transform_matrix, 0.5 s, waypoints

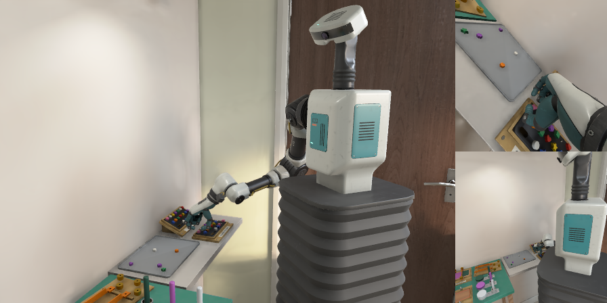R 333 -409 862, 4 -1 -100, 93 -36 4, 11, tips 18 29 107, 18 66 108, 7 43 74, -10 40 66, -21 39 60. Base. Camera 693 866 1445, -35 -92 -19, -93 36 0
matrix: 0.365 0.930 0.038 0.333 0.931 -0.365 -0.011 -0.409 0.004 0.040 -0.999 0.862; gripper: 0.011; thumb: 0.018 0.029 0.107; index: 0.018 0.066 0.108; middle: 0.007 0.043 0.074; ring: -0.010 0.040 0.066; little: -0.021 0.039 0.060
base: 0.000 0.000 0.000

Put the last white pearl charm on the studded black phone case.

matrix: 0.343 0.939 0.037 0.495 0.939 -0.343 -0.014 -0.380 -0.001 0.040 -0.999 0.847; ring: -0.010 0.040 0.065
